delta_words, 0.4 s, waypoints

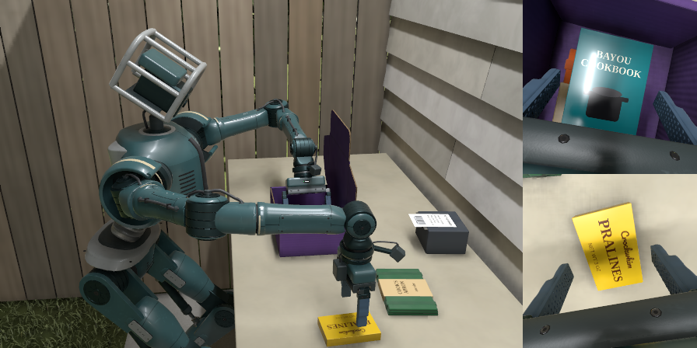R 189 678 871, 1 100 -1, 15 -1 -99, 92. L 127 682 1277, 6 87 -48, -100 2 -9, 110. Base. Camera 1547, -1 39 92, 100 1 0

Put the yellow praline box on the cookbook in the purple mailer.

R left 11 down 39 near 2 tipaway 0 L left 16 up 80 away 17 tipaway 0 B500500500
